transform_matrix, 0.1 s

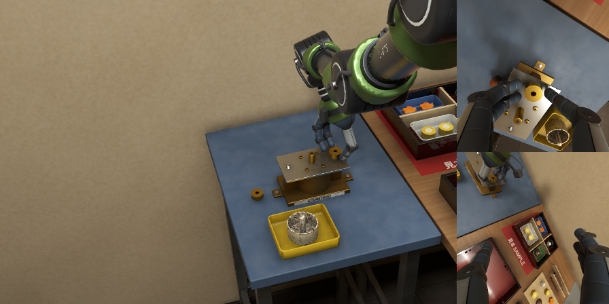R 583 69 311, 58 33 -75, 81 -11 58, 126, tips 0 -75 146, 12 74 147, -12 74 147. L 596 327 96, 2 2 -100, -77 -63 -3, 35, tips 0 27 145, 12 -25 147, -12 -25 146. Base. Camera -458 371 965, 76 15 -63, 10 -99 -11
right matrix: -0.109 0.809 0.578 0.583 0.940 -0.106 0.326 0.069 0.324 0.579 -0.748 0.311; gripper: 0.126; thumb: 0.000 -0.075 0.146; index: 0.012 0.074 0.147; middle: -0.012 0.074 0.147
left matrix: 0.635 -0.772 0.024 0.596 -0.773 -0.634 0.024 0.327 -0.003 -0.034 -0.999 0.096; gripper: 0.035; thumb: 0.000 0.027 0.145; index: 0.012 -0.025 0.147; middle: -0.012 -0.025 0.146
base: 0.000 0.000 0.000

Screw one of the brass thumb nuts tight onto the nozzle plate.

right matrix: -0.109 0.808 0.578 0.583 0.940 -0.106 0.325 0.069 0.324 0.579 -0.748 0.311
left matrix: 0.963 -0.269 0.009 0.594 -0.269 -0.963 0.024 0.326 0.002 -0.026 -1.000 0.098; middle: -0.012 -0.026 0.146
